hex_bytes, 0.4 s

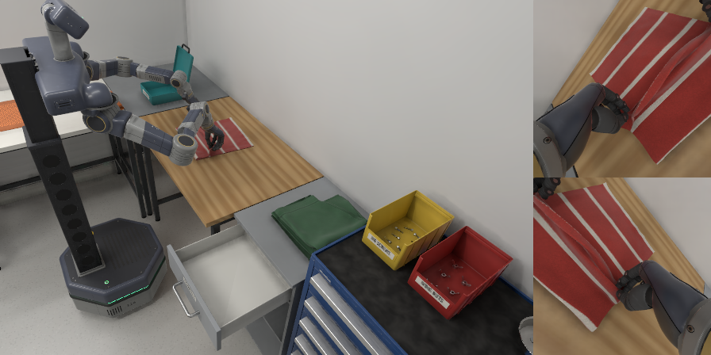R -192 1006 1440, -16 97 -15, 70 22 68, 0, tips 16 47 121, 24 59 126, 4 56 125, -12 51 122, -28 53 109. L -305 1005 1668, -22 97 -6, -94 -23 -26, 0, tips 17 -46 122, 23 -59 127, 4 -54 125, -12 -49 122, -28 -51 109. Base. Camera 1857, 5 63 77, 100 -8 0

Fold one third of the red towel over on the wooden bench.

7D58CF8B4841808828FFF8008008008008008008008008008008008008008008007CD7068C47C88097F3FFF800800800800800800800800800800800800800800800800800800
